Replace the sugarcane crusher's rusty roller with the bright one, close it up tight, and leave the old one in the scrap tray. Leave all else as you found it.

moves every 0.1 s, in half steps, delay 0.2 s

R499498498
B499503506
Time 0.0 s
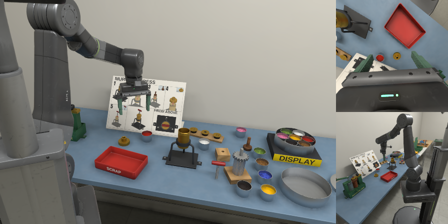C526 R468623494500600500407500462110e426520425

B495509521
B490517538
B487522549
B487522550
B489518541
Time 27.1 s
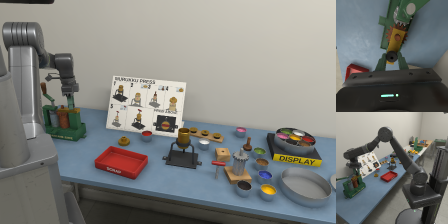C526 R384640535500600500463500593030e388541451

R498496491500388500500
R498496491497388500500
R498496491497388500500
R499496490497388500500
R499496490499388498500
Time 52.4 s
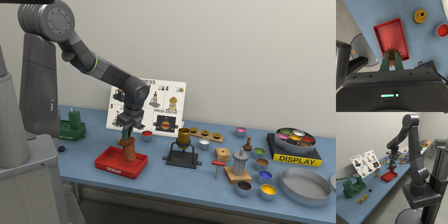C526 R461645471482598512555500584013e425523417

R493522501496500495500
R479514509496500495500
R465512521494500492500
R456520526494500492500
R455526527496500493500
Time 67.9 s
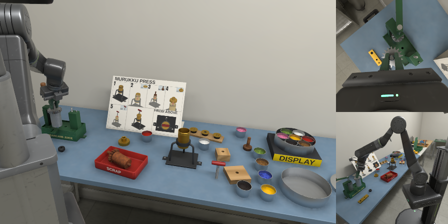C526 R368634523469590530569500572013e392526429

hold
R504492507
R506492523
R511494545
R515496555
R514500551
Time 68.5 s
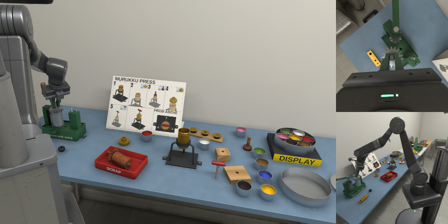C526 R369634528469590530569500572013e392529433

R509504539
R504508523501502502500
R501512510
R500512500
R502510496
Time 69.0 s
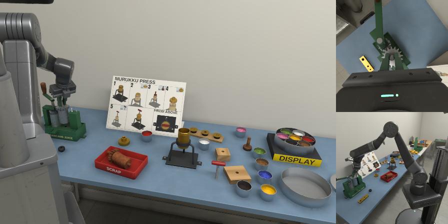C526 R371638538469590530570500571013e391534442

R502510496
R502510496
R499508496
R499504496
R500498497
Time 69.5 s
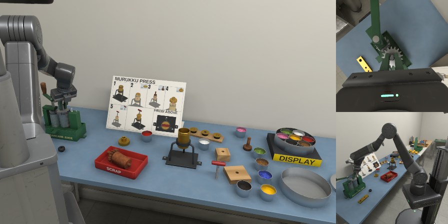C526 R371644538469590530570500572013e391536445

R502494496
hold
hold
R500500497499500498520
hold
hold
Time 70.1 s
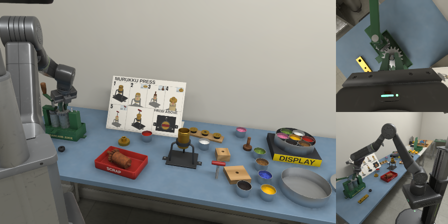C526 R371644538469590530570500572013e391536445

hold
hold
hold
hold
hold
R499486498
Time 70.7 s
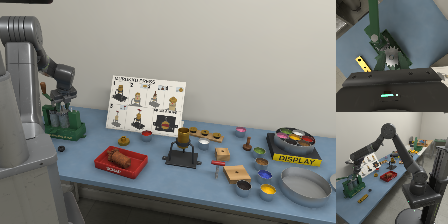C526 R371645538470590530570500572033e391536445

R497470497
R498450494
R494440487500496500504
R483442467500490500500
R471452443499484498509
R459464422499480498500
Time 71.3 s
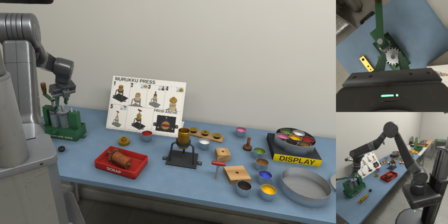C526 R370635537469590530569500572033e391533441

R452474415499478498503
R455494418500476500500
R461520428500476500500
R471552443500478500500
R477576457498478501504
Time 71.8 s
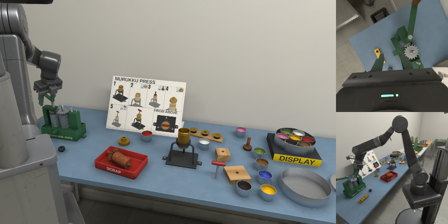C526 R359628516465591523553499585045e391525425

R482590466498476501500
R484590469500476500500
R487580472500480500500
R490568475500484500500
R491554479501486502500
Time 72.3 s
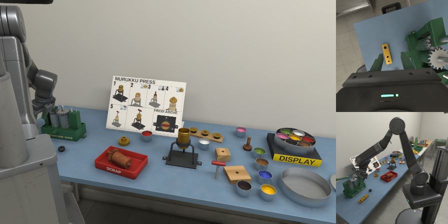C526 R353650506461591514533500594049e386530434

R492544481501488502500
R496534485500492500500
R497524490498494501500
R496516493
R498510494500498500503
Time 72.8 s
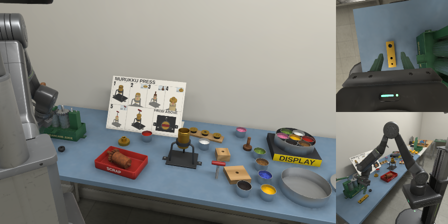C526 R351663501459591510523500597049e383535441

R499506496
R500504497500498500500
hold
hold
hold
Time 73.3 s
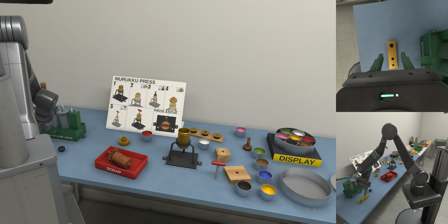C526 R351666501458591509521500598052e382536442

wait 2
R499512498
R499528498
R499546498500502500500
R499556498
R500548497
R500530497
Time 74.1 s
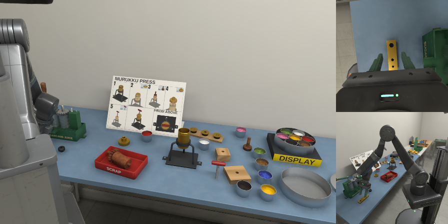C526 R350673501459591509521500598052e380541448

R500512497
hold
hold
R502498499502500499460
R502498499502500499460
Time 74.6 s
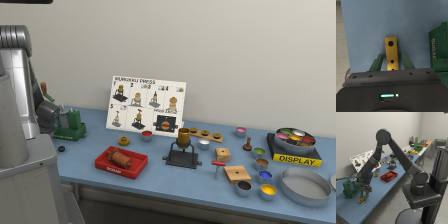C526 R350679501458591509522500598052e379543451

R500498497500500500460
hold
hold
R500500500
hold
R500498497500500500460
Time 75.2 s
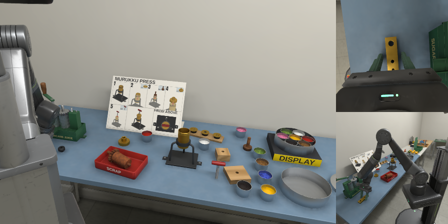C526 R350679501459591509522500598052e379543451

R500498497500500500490
R500498497500500500490
R502498499500500500490
hold
hold
hold
R499498498
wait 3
R502482499
R503464500
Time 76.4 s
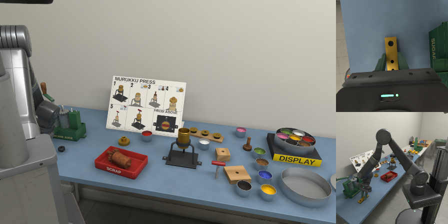C526 R350680501459591509522500598032e379543451

R515440508
R531420518
R547410531
R554412541
R556414542
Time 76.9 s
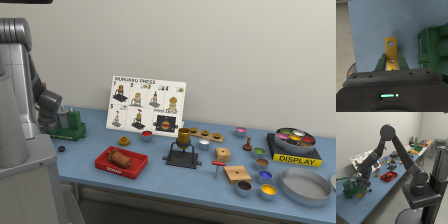C526 R356663505459591509522500598032e385535443

R556416542
R551422536
R544432531501498502500
R536444525
R531456521
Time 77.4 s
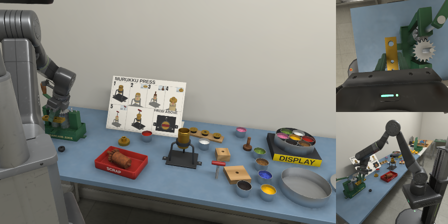C526 R369644515459591509521500598032e393531438

R521464516
R516472510
R511480504
R508486504
R504490502
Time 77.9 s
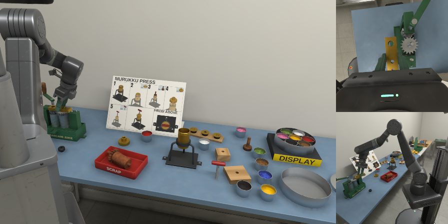C526 R376634521458590509521500598032e398530437

R502492499
hold
R500496497
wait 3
R503496513
R507498530
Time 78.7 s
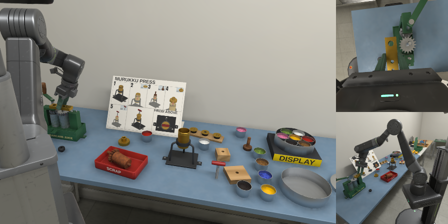C526 R377633521458590509521500598032e398530437

R511500551
R514500561
R512506549
R507512528
R503516510
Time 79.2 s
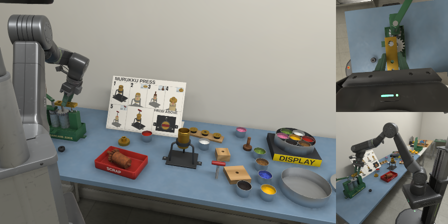C526 R379634534458590508521501598032e398536447

R501520502
R500524497
R499524496
R499522496
R500516497
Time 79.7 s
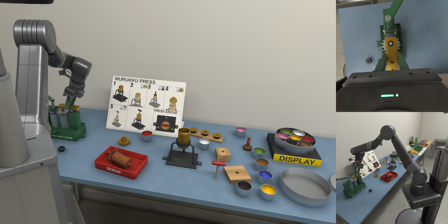C526 R380640536458590509521500598032e398539450

R500508497
hold
hold
R499500498500500500518
hold
hold
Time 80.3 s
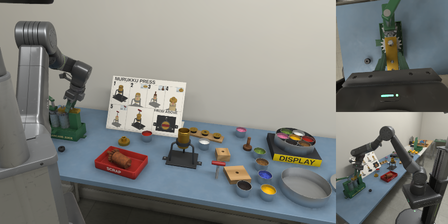C526 R380644536459591509521500598032e398540452

hold
hold
R499498496
hold
hold
hold
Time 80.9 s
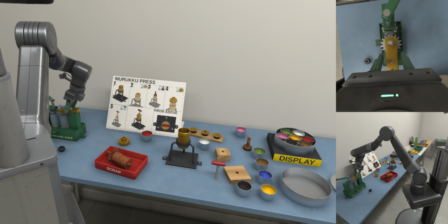C526 R380644536458591509521500598050e398540452

R500484497
R500468497
R499454493503494497500
R497446484506486495500
R496450467511472491500
R495462450515456487500
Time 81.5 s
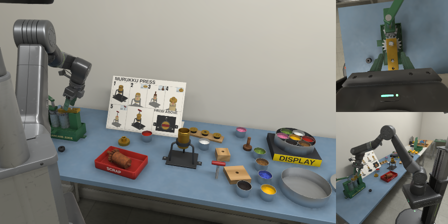C526 R380637535459591509518498598050e398537447

R495470434519442482500
R494476424520432481500
R494492421519428479500
R495512429517428480500
R497540443513426481500
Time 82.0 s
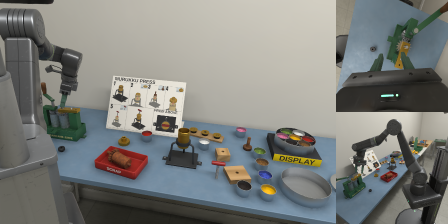C526 R379628520469595506467483593050e396528432

R498562457510426484497
R499576467507424484500
R503580472507424484500
R501578473506428485500
R501572476506432485500
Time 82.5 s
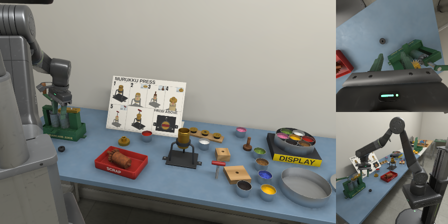C526 R379643507483599500413485547050e391529434

R501562479505440488500
R503552482505450491500
R503542485505460491500
R501532489504468492500
R499524490503476495500
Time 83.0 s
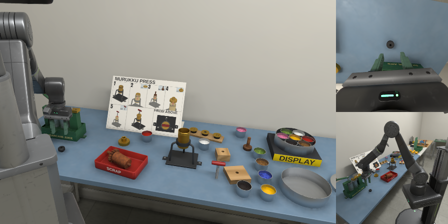C526 R379660502494600498400494496047e387533440

R499520493502482496500
R501514494500486497500
R502508496502490499500
R502504496
hold
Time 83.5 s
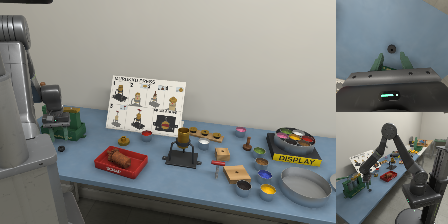C526 R379667500500600499404500472047e383536443

R500500497500500500500
hold
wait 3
R499512498
R499526498
R499544498
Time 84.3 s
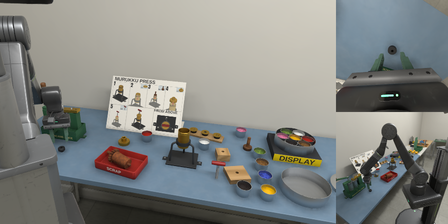C526 R379668500500600500404500471047e383536443

R500552497
R500546497
R500528497
R500512497
hold
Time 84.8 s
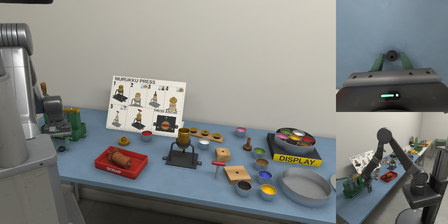C526 R379680500500600500404500471047e380542451

hold
R500498497500500500471
hold
hold
hold
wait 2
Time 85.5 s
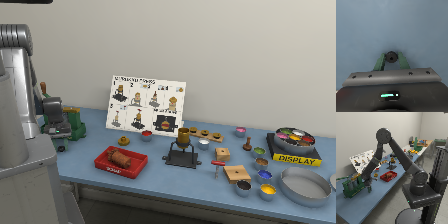C526 R379680500500600500404500471031e380543451

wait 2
R500484500
R500468500502496499500
R501444504502486499500
R501426510500478500500
R502420514500470500500
R502422514500466500500
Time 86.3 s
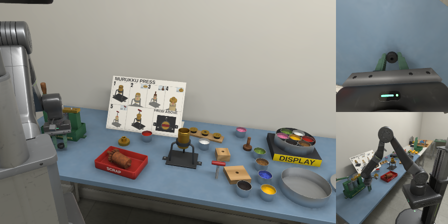C526 R379674500500600501406500467031e382539447

R500424516500464500500
R501424517500464500500
R501424517500464500500
R501422517499464498500
R500422516499464498500
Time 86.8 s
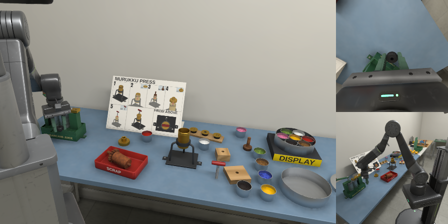C526 R379651505500600500423500437031e387530435

R501424517500464500500
R503430519500464500500
R503436526500464500500
R503456541500464500500
R503478557500464500500
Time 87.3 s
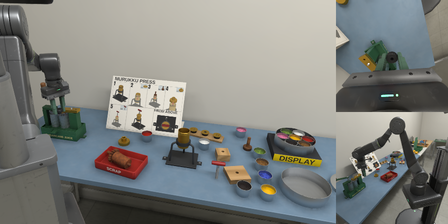C526 R379631511500600500449500414031e390527430

R504500564500464500500
R504514564500466500500
R504522554501472502500
R503522541503478500500
R503518529502482499500
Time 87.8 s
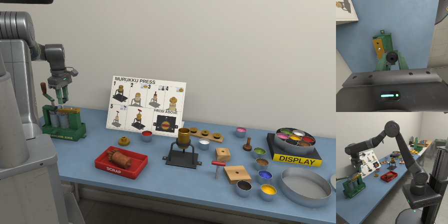C526 R380629527500600499479499402031e388535443

R499514521500486500500
R500510516500490500500
R501506510503494500500
R501502504503496500500
R500500500500498500500
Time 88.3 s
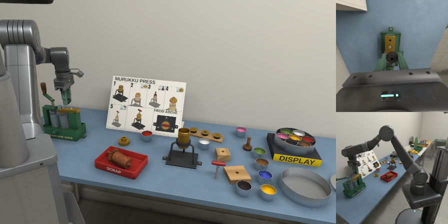C526 R381633535500600500493500400031e387539449

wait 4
R500498497
hold
hold
R507504496
R513510497
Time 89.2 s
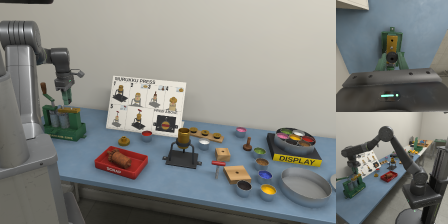C526 R381634535500600500495500400031e387540449

R516514497
R515516496
R509516498
R503514497
R500512497
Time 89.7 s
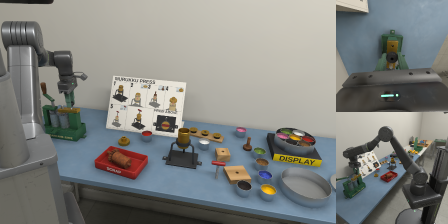C526 R384638535500600500495500400031e388540451

R500510497500508500500
R500506497500546500500
R500502497500588500500
R500502497500608500500
R500502497500612500500
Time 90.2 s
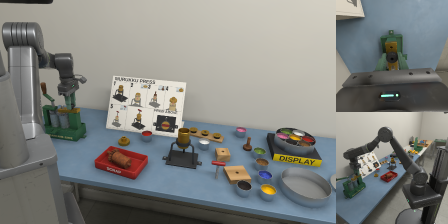C526 R384640535500600500462500407030e388541451

R502502499500612500500
R502502499500612500500
R502502499500612500500
R502502499500614500500
R502502499500614500500
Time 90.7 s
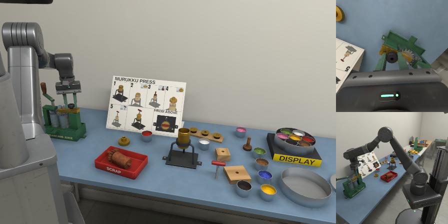C526 R384640535500600500401500485030e388541451

R502502499500612500500
R502502499500612500500
R502502499500612500500
R502502499500612500500
R502502499500614500500
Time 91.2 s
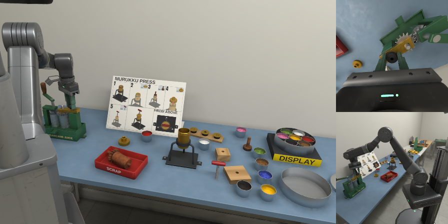C526 R384640535500600500438500578030e388541451

R502502499500614500500
R503502497500612500500
R503502497500612500500
R503502497500614500500
R503502497500614500500
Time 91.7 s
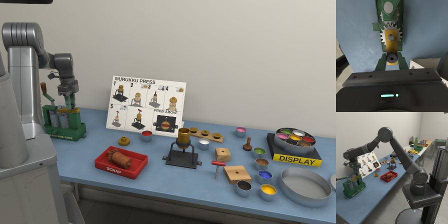C526 R384640535500600500537500593030e388541451

R503502497500604500500
R503502497500566500500
hold
hold
hold
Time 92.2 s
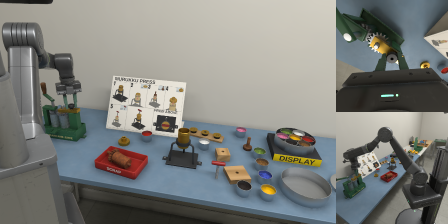C526 R384640535500600500588500547030e388541451

R502502496500500500510
R502502496500492500508
R502502496500454500500
R502502496500412500500
R502502499500392500500
R499498498500390500500
R500496497500390500500
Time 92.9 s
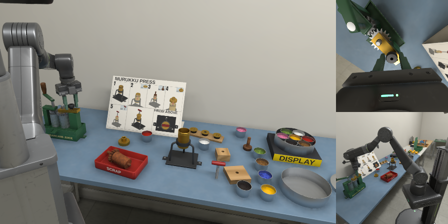C526 R384640535500600500568500573038e388541451

R500496497500388500500
R500498497500388500500
R499498498500390500500
R499498498500390500500
R500498497500390500500
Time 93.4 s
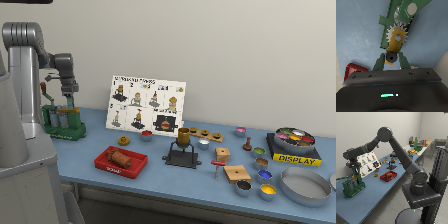C526 R384640535500600500461500592038e388541452

R500498497500390500500
R500498497500388500500
R499498496500388500500
R499498496500390500500
R499498498500390500500
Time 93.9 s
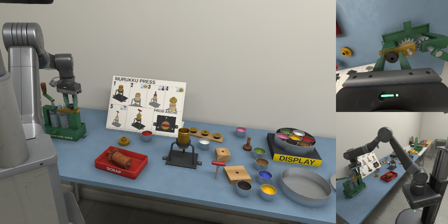C526 R384640535500600500403500523038e388541452

R499498498500390500500
R500498497500390500500
R500498497500388500500
R500498497500388500500
R500498497500390500500
